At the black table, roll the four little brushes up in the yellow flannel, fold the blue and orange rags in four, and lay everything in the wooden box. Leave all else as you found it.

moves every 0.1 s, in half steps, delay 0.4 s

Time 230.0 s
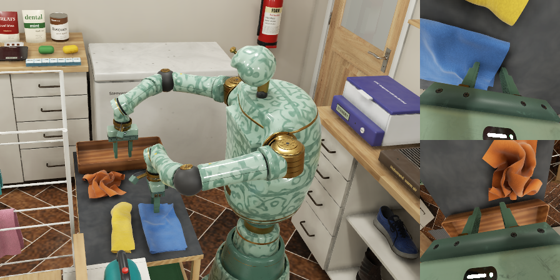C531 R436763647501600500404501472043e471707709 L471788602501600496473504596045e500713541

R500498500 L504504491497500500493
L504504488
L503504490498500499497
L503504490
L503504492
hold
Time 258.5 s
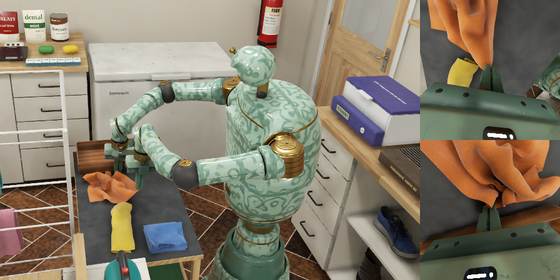C531 R430785649494600498402494480003e473719709 L455771608491600497594509534002e499713549

R510442503 L495462494501506498500
R510438503501496498500 L496460492500506497500
R512438504501496498500 L496460495500504497500
R512442504501496498500 L496460495500502497500
R510446503 L496460495
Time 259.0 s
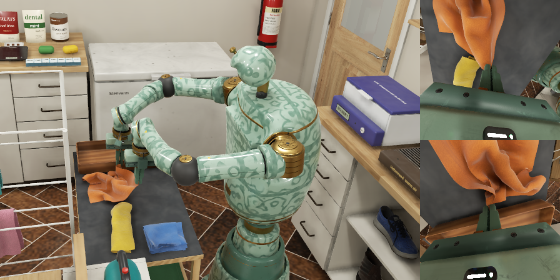C531 R432772649494600498403494476003e473713711 L454764608492600498595508530002e498709548

R509448501501500498500 L496460495501502498500
R507448500 L499458494502500497500
R507448500501500496500 L499456494
R509448501 L501454496500500497500
R507448500502500497500 L501452496500500497500
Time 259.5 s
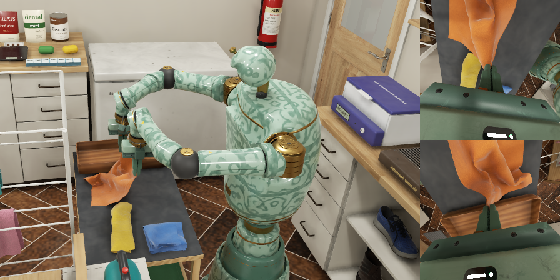C531 R435755650495600498404495473003e473703713 L453752606494600498596506527002e498701548

R506448502502500497500 L501452496501500496500
R507448500 L499454494
R507452500500500497500 L499456494
R507458500 L501460496501500498500
R507464500502500497500 L502464494
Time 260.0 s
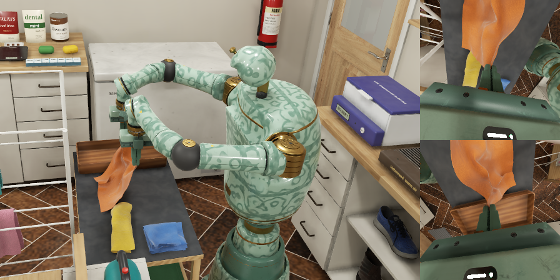C531 R437741650498600499404498473003e473694712 L453740605497600499596503528002e498692548

R507472500 L502472494500500497500
R508478499 L503478492
R510484500 L504484491
R511490498 L505488489
R511492495 L508492489
